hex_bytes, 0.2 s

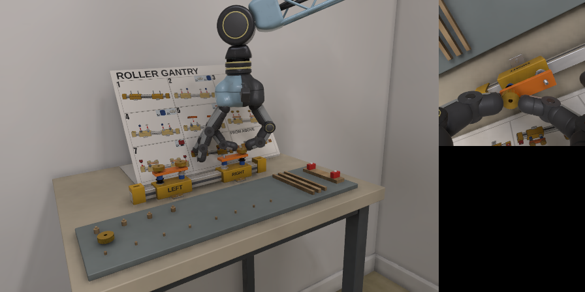R 43 204 737, 0 100 -1, -100 0 -3, 17, tips 0 -22 158, 30 95 176, 0 18 160, -30 108 170. Camera 272, -1 26 97, 100 5 0

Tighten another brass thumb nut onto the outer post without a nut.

8008007FA8068014FBE158007C781380080080080084081A800800800
